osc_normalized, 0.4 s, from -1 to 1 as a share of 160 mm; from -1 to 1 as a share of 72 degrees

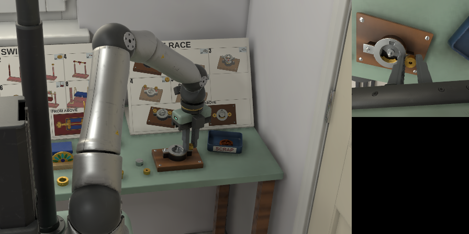R 365 453 57, 0 0 -100, 94 34 0, 19. Camera -40 -990 995, 21 85 -49, 98 -22 4

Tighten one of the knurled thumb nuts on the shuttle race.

[0.003, -0.002, 0.000, 0.001, 0.000, -0.397, 1.00]
